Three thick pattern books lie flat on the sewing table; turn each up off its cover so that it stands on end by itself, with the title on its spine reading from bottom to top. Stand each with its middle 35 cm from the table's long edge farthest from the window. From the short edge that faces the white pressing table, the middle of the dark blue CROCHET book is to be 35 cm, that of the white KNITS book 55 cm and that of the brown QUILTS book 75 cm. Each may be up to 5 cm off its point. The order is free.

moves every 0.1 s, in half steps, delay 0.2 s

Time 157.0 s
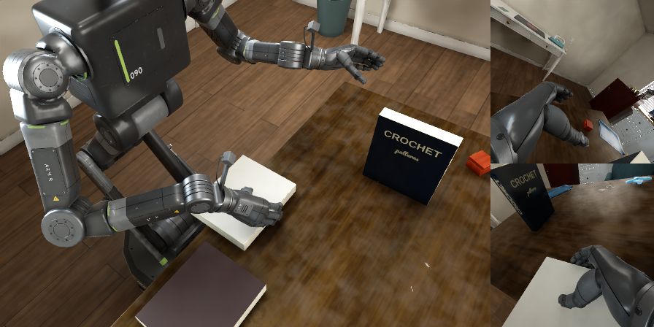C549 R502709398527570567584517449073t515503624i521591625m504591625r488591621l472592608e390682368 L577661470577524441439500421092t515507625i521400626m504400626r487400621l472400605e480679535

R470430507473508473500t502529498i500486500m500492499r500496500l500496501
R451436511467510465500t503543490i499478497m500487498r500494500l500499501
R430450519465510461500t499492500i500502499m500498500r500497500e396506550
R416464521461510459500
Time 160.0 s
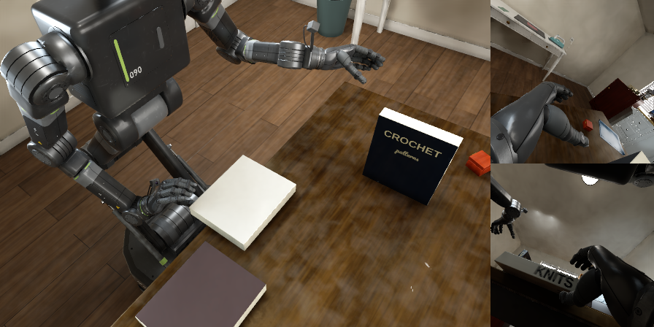C549 R452716408598500480500400500062t515508624i521585625m504586625r488586621l472588610e359683429 L577661470577524441439500421092t515507625i521400626m504400626r487400621l472400605e480679534

R524500495t500505500i500494500m500496500r500495500l500497500e511508487
R547500491t500506500m500495500e522516476
R561500486i500494500m500495500r500495500l500497500e532520469
R557500486500502500500t500504500i500495500m500495500r500495500l500497499e531518471
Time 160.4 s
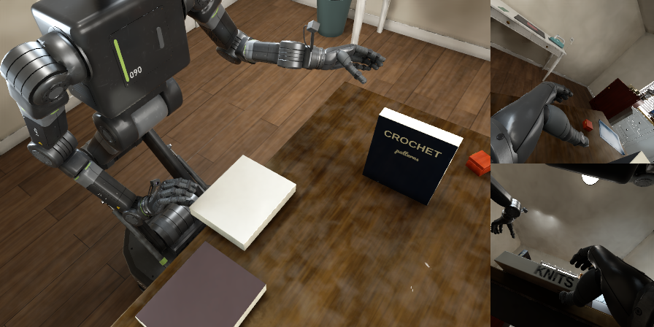C549 R454716408598500480500400500061t515509624i521584625m504585625r488585621l473587610e360684428 L577661470577524441439500421092t515507625i521400626m504400626r487400621l472400605e480679534

R545498490t500504500i500495500m500495500r500495500l500497500e524514475
R530498493t500504500i500495500m500495500r500495500l500496500e516508484
R516498496t500504500i500496500m500495500r500495500l500495500e509504491
Rt500504500i500496500m500495500r500495500e502502496
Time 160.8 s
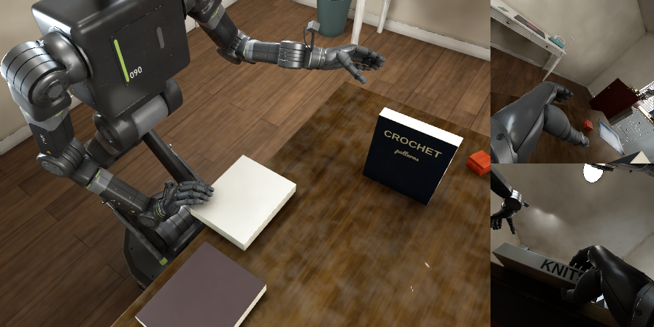C549 R465716405598500479500400501047t515515624i521576625m504578625r488578622l473582609e366687422 L577661470577524441439500421092t515507625i521400626m504400626r487400621l472400605e480679534

Rt500504500i500496500m500495500r500495500l500496500
Rt500499500i500496500m500495500r500495500l500495500
Ri500496500m500495500r500495500
Ri500496500m500495500r500495500l500496500
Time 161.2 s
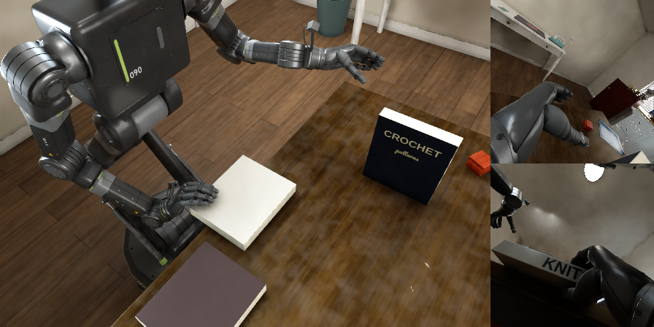C549 R467716405598500479500400501038t515519624i521571625m504572625r488572622l473577609e367688421 L577661470577524441439500421092t515507625i521400626m504400626r487400621l472400605e480679535

Ri500496500m500495500r500495500l500495500
Ri500496500m500495500r500495500
Ri500496500m500495500r500495500l500495500
Ri500496500m500501500r500499500l500495500
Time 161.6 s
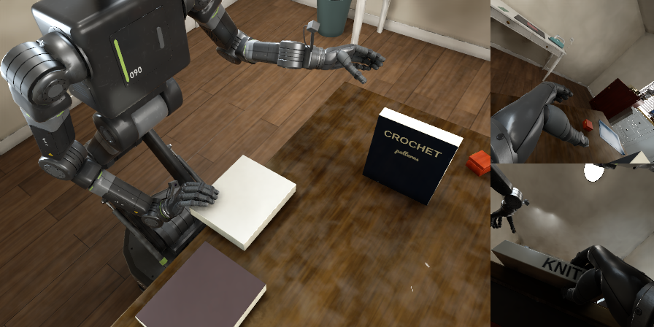C549 R467716405598500479500400501034t515517624i521566625m504566625r488566622l473571609e367688421 L577661470577524441439500421092t515507625i521400626m504400626r487400621l472400605e480679534

Rt501511499i500497499m500498499r500498499l500493500
R500498497500500503500t502529493i500489496m500493497r500496499
R502492499496500505500t504543484i499480492m501487495r501494498e485496493
R503480500491500509500t505545481i499478491m501487494r501493498l500497499e471492491
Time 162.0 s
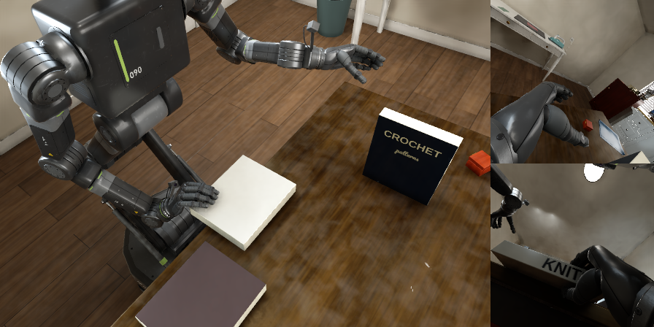C549 R467716405598500479500400501030t515519624i521564625m504565626r487564622l473564609e367688421 L577661470577524441439500421092t515507625i521400626m504400626r487400621l472400605e480679534

R504466502484500512500t505547480i499477490m501486494l500497499
R506454505479500515500t503546480i499476490
R509446509474500519500
R511440509471500521500
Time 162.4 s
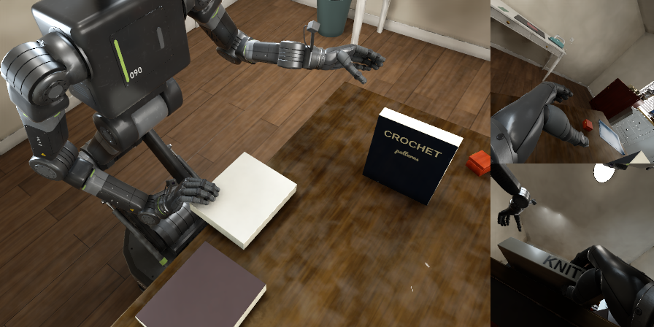C549 R468712406598506479508401509027t519521624i522563625m505562625r488561621l473561609e362686420 L577661470577524441439500421092t515507625i521400626m504400626r487400621l472400605e480679534

R516440508471500521500
R521442505471500521500t500544480i502474489
R527444503471498521500
R534446500469498522500
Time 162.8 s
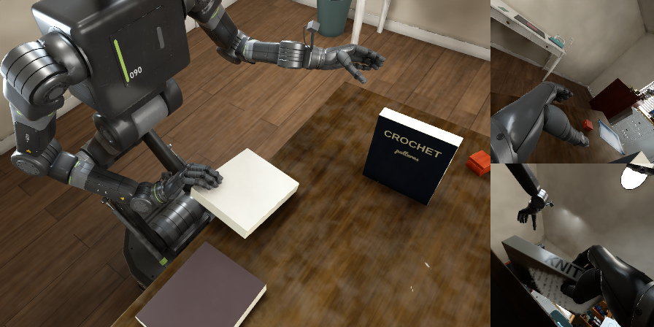C549 R471702408596517477524407528027t519522624i518564625m504563625r488561621l473560608e352682419 L577661470577524441439500421092t515507625i521400626m504400626r487400621l472400605e480679535

R540448498469498522500t499544481
R547452493471498521500
R553456489471498521500
R559460487471500521500t497544481i503473489
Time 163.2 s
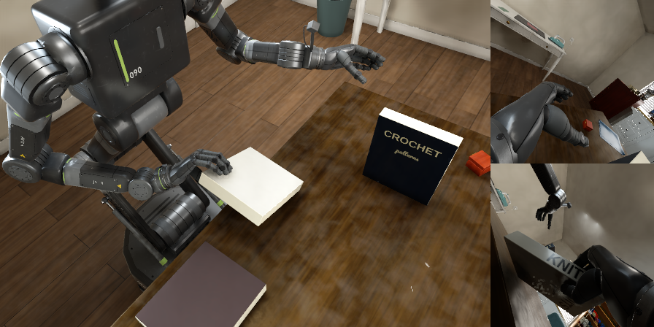C549 R478692408592528473538421547027t519522624i516564625m504562625r488560621l473560608e349681414 L577661470577524441439500421092t515507625i521400626m504400626r487400621l472400605e480679534

R567462487471500521500
R574466483469498522500
R578472481469498525500t496547479i494478491m500488495
R581478479469500525500i491480492m500489496
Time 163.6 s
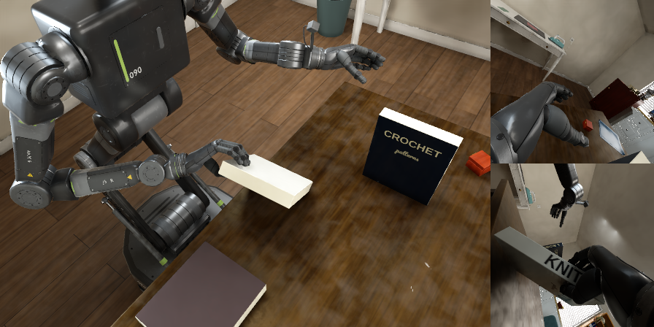C549 R490684406588535467548438562028t519519625i528562625m505561624r488560621l473560608e358685396 L577661470577524441439500421092t515507625i521400626m504400626r487400621l472400605e480679534

R580482482469502525500
R583484485468500528500i496476490
R585488488468500528500t497546480i499474489r500498500
R588490489467500526500
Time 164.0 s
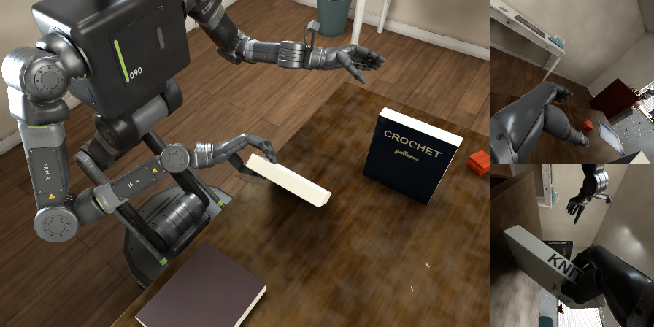C549 R506680402582541459556461573027t518521624i520565625m505562625r488559621l473560608e382684372 L577661470577524441439500421092t515507625i521400626m504400626r487400621l472400605e480679534

R589496490469500525500
R587496491469500525500
R582498488471500525500i502473489m500487495r500496499
R577498474478500521500
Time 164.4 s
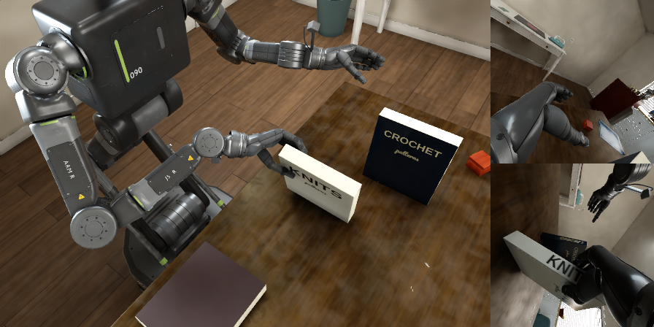C549 R524678400574544450560488579028t515521624i518564625m505563625r488560621l473560608e409676362 L577661470577524441439500421092t515507625i521400626m504400626r487400621l472400605e480679535

R576498455488500511500
R569500445
R560498447
R548496458t500545481i504472488m501486494r501494498
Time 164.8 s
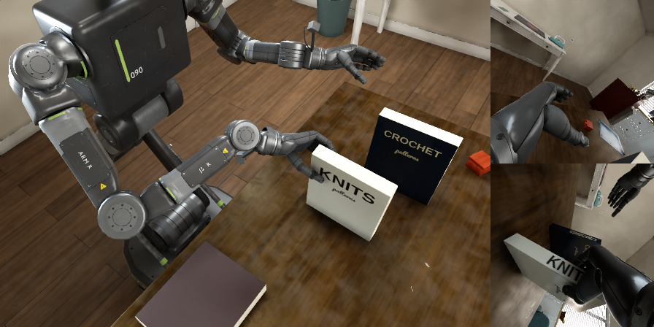C549 R540679394569545444561506579027t514521624i516564625m503563626r487561622l473560608e428667360 L577661470577524441439500421092t515507625i521400626m504400626r487400621l472400605e480679534

R538496470
R526496479
R518496484
R510498490
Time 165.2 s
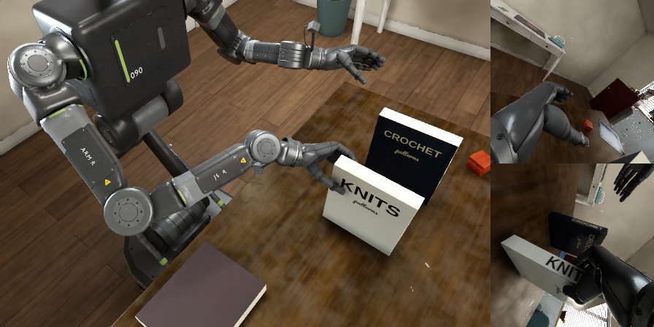C549 R550679386569546444561505579028t513521624i518564625m503563626r488561622l473560609e433661359 L577661470577524441439500421092t515507625i521400626m504400626r487400621l472400605e480679534

hold
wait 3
R497496500t502545480i502474488r500494498l499499500
R496494501
hold
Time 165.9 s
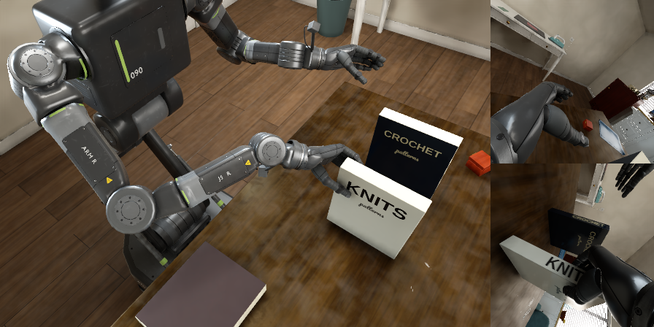C549 R552679385569545444561505579028t513521624i518564625m503563626r488561622l473560609e435660359 L577661470577524441439500421092t515507625i521400626m504400626r487400621l472400605e480679535

Ri499476490
hold
Rt503546481i497478491m501487495l499498500
Ri495480492
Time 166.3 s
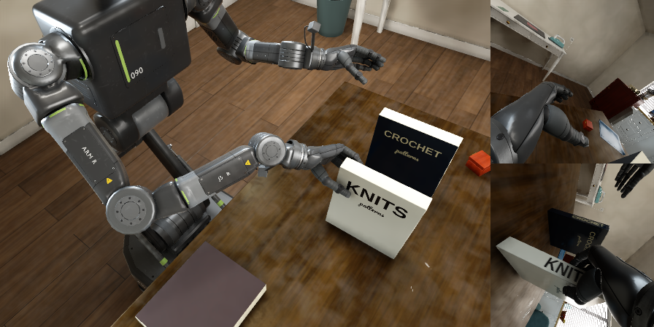C549 R552679385569545444561505579028t513520624i523563625m504563625r487562622l472560609e435660359 L577661470577524441439500421092t515507625i521400626m504400626r487400621l472400605e480679535

R497496500t500526494i497490497m500493498r500497499l500499500
R497498500t500499500i501499500m500499500r501500500l501500500
Rt500499500i501500500m500501500r500501500l501501500
R497500500t499499500i502501500m500502500r500502500l500502500
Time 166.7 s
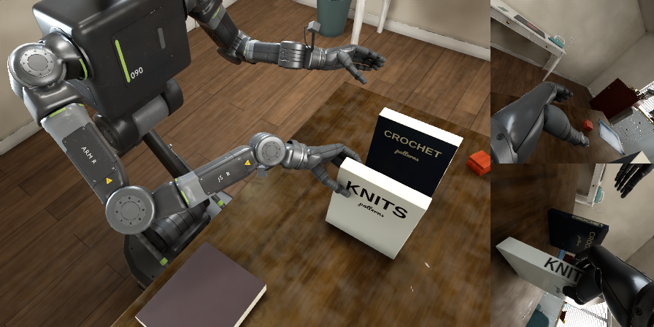C549 R552679385569546444560505579028t513520624i523563625m504563626r487562622l472560609e435660359 L577661470577524441439500421092t515507625i521400626m504400626r487400621l472400605e480679535

R499502498t499499499i502502499m500502499r500503500l499503500
Rt499499499i502502499m500503499r500503500l499503500
R497504500t501496500i500509500m500509500r500511500l500510500
Rt501494500i498514500m500514500r500511500l500513501
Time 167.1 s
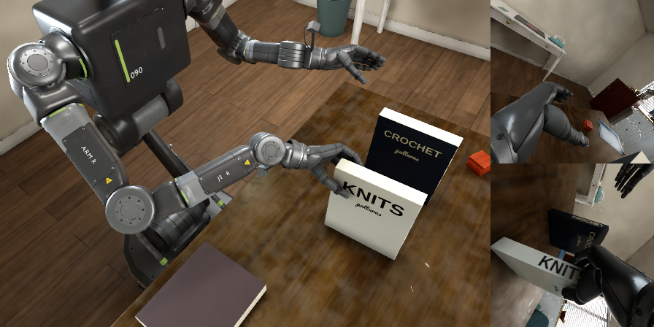C549 R552679385569545444561505579033t513516624i526565625m504565626r487564622l472562609e435660359 L577661470577524441439500421092t515507625i521400626m504400626r487400621l472400605e480679534

R494500502t502491500i497517500m500517500r500516500l500521500
R491494504t501488500i497517500m500517500r501515500l500520499
R483490510t501492500i497512500m500512500r500515499
R474484516r500509499
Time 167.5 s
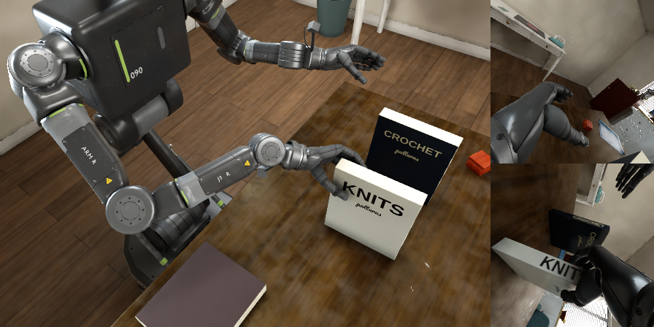C549 R551679385569545444561505579053t514511624i525578625m504579625r487577622l472578610e434660359 L577661470577524441439500421092t515507625i521400626m504400626r487400621l472400605e480679535

R463476527l500502499
R448464537i499501500
R442462542
R450466536l500503499
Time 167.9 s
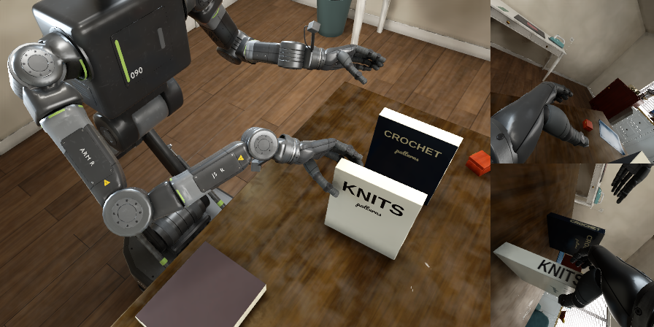C549 R547677389569545444561505579073t515503624i522590625m504590625r487591621l472591609e432662359 L577661470577524441439500421092t515507625i521400626m504400626r487400621l472400605e480679535

R466478525
R484488512
hold
hold
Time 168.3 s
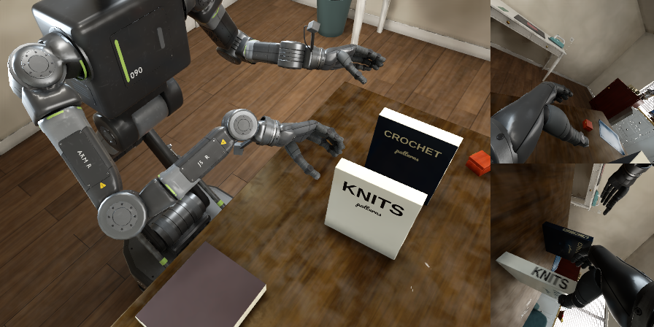C549 R537670396569545444561505579073t515503624i521591625m504590625r487591621l473592608e430664359 L577661470577524441439500421092t515507625i521400626m504400626r487400621l472400605e480679535

hold
hold
R480498497510506503500
R461500494521514505500
R442500488535520507500
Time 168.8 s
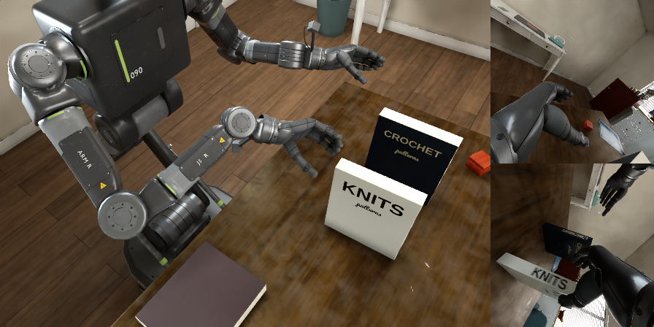C549 R536670397569546444561505579073t515503624i521591625m504590625r487591621l473593608e430664359 L577661470577524441439500421092t515507625i521400626m504400626r487400621l472400605e480679535

R434500481541524510500
R435500475544526510500
R439502467545528512500
R445502461545528512500
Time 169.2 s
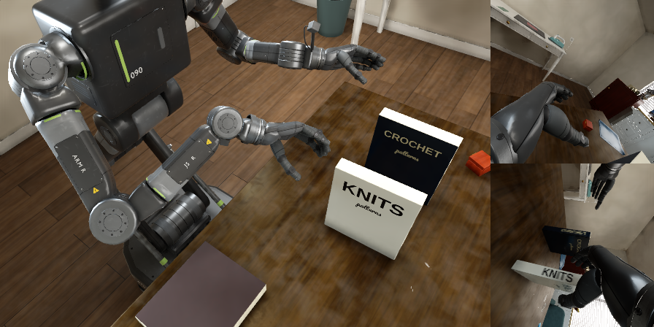C549 R526671395560560447570493571073t515503624i521591625m504590625r487591621l473593608e423668359 L577661470577524441439500421092t515507625i521400626m504400626r487400621l472400605e480679535

R450502457544526510500
R453502452544526510500
R456504446545526512500
R460504440545528512500
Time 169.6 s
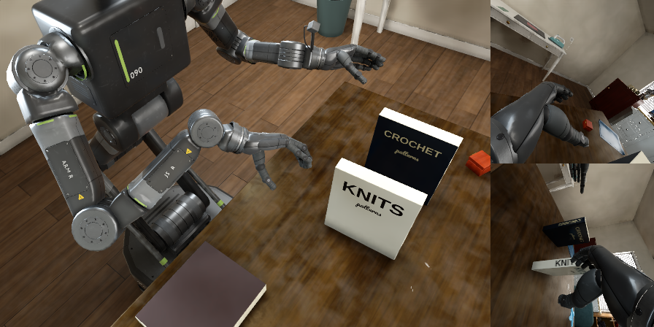C549 R514672388546579460583478552073t515503624i521591625m504590625r487591621l473593608e413672358 L577661470577524441439500421092t515507625i521400626m504400626r487400621l472400605e480679535

R460506438545528512500
R463504435544526510500
R465506431544526510500
R469508429545526512500
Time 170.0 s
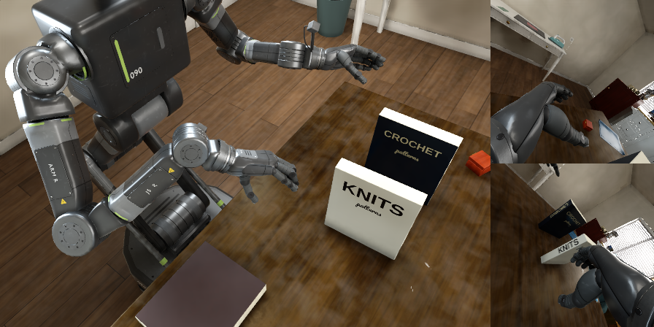C549 R505674378533592480592473527073t515503624i521591625m504590625r487591621l473593608e404673356 L577661470577524441439500421092t515507625i521400626m504400626r487400621l472400605e480679535

R469512429545526512500
R469514426544528510500
R468518425544528510500
R470522423544526510500
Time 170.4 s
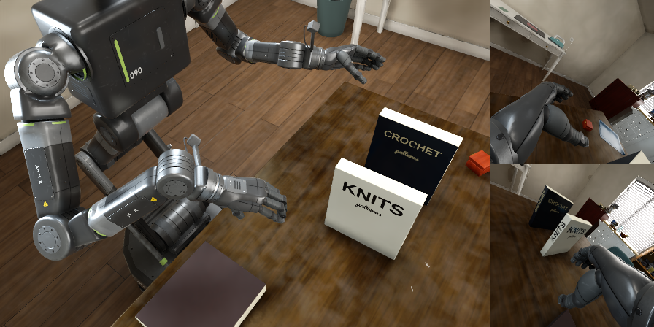C549 R498675365525597505597475501073t515503624i521591625m504590625r487591621l473593608e395672354 L577661470577524441439500421092t515507625i521400626m504400626r487400621l472400605e480679535

R468526422544526510500
R469532419545526512500
R469536419543526511500
R469544416545526512500
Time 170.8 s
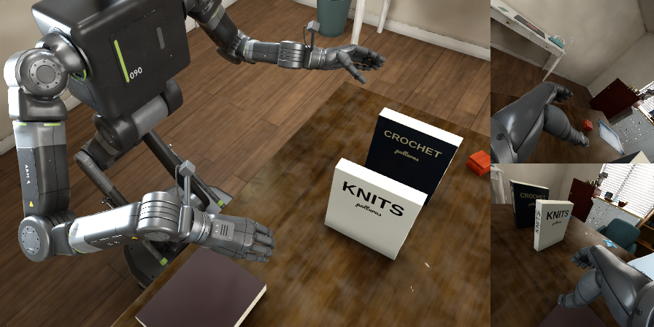C549 R491680350521592532596486476073t515503624i521591625m504590625r487591621l473593608e388672352 L577661470577524441439500421092t515507625i521400626m504400626r487400621l472400605e480679535

R471548415543526511500
R475546424539522509500
R480540438530518508500
R486532453522514506500
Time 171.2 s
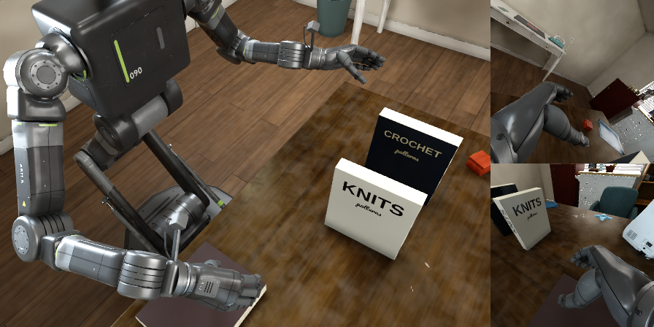C549 R485688334522580556590505457073t515503624i521591625m504590625r487591621l473593608e386671351 L577661470577524441439500421092t515507625i521400626m504400626r487400621l472400605e480679535

R491522467514510505500
R496510484507506503500
hold
R498500501
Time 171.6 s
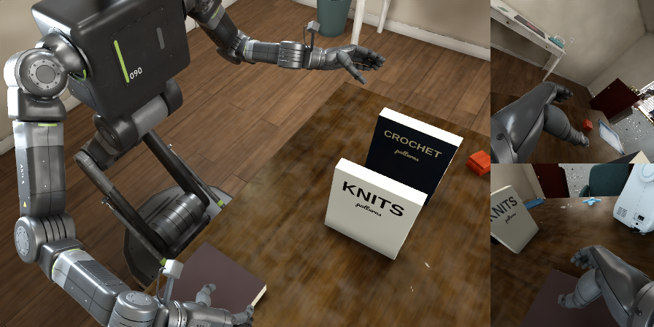C549 R482695324525570567585517450073t515503624i521591625m504590625r487591621l473593608e388670350 L577661470577524441439500421092t515507625i521400626m504400626r487400621l472400605e480679535

hold
hold
hold
hold
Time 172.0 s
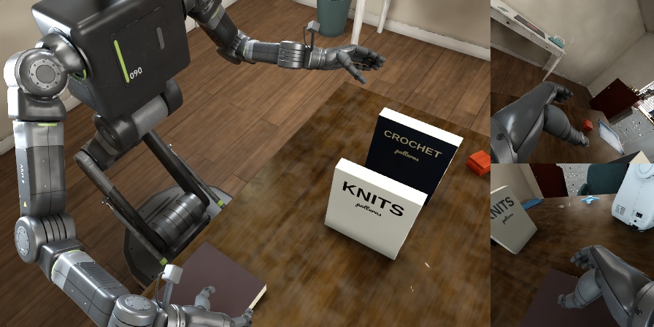C549 R482695324526570567584517449073t515503624i521591625m504590625r487591621l473593608e388670350 L577661470577524441439500421092t515507625i521400626m504400626r487400621l472400605e480679535

R503500500
hold
hold
R500498500
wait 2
R500516500
R500536500
R498556501
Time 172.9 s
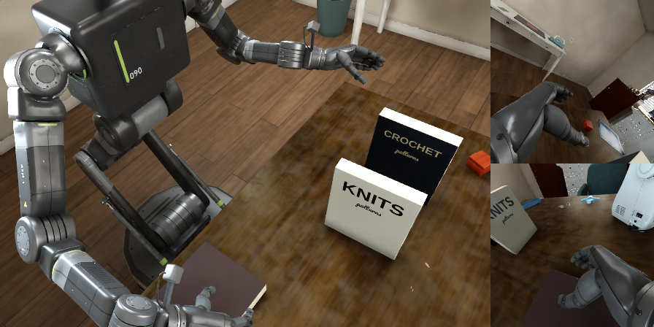C549 R482695324526570567584517449073t515503624i521591625m504590625r487591621l473593608e388670350 L577661470577524441439500421092t515507625i521400626m504400626r487400621l472400605e480679535

R498560501
R488548511
R477528519
R466512525
